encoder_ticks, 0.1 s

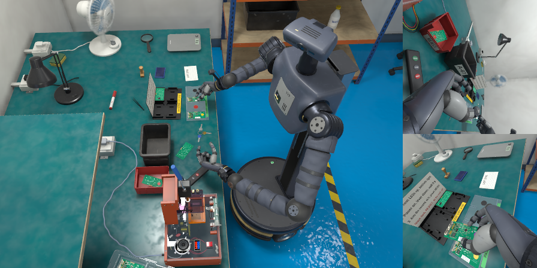R joints -38 34 8 130 -8 -66 143, 364 -411 96, 75 15 -65, -9 -94 -32, 19, tips 15 24 124, 15 70 126, 7 45 62, -10 43 56, -22 42 51. L joints 37 40 -80 97 30 15 135, 454 -34 178, -14 -96 24, -87 24 44, 27, tips 15 -17 125, 15 -76 126, 7 -44 74, -10 -40 66, -21 -39 59. Torso joints 738. Base. Camera 760 838 1542, -19 -56 -81, -95 32 0
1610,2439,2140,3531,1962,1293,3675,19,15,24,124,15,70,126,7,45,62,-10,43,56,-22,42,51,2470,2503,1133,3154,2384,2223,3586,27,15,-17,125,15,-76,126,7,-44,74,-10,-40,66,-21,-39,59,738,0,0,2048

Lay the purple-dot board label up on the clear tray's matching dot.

1643,2433,2110,3474,1879,1239,3664,4,16,37,121,17,57,122,7,45,62,-10,44,55,-21,41,51,2522,2540,1095,3157,2340,2238,3565,27,15,-18,125,15,-76,126,7,-44,74,-10,-40,66,-21,-40,58,738,0,0,2048
